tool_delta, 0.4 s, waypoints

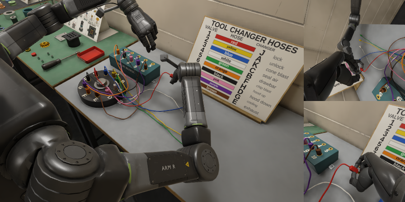R 102 569 672, -32 91 28, 44 -12 89, 3, tips 18 34 105, 18 59 108, 6 45 63, -10 42 56, -22 42 51. L -16 402 677, 29 94 18, -54 0 84, 25, tips 15 -27 124, 24 -67 125, 7 -68 125, -10 -40 66, -22 -39 59. Base. Camera 645, 0 73 68, 100 0 0

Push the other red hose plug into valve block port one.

R531497489488532512497t501508496i502491495m500500500r500501499l501499501 L500500500500500500501t500500500i500501500m500501501r500500500l500499500 B500500500
